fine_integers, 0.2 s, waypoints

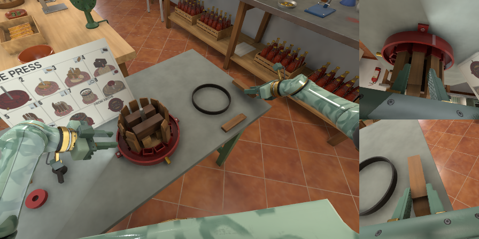R 627 -410 46, 66 38 -65, 43 -90 -9, 29. L 410 183 107, 31 -62 -72, 91 41 4, 35. Base. Camera 122 -10 591, 57 -8 -82, -13 -99 0
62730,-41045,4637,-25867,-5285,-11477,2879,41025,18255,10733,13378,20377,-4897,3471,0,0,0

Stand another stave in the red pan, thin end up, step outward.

61236,-38253,7160,-25682,-2192,-9540,0,40283,23641,10752,16589,19369,-3993,3471,-4,8,-1
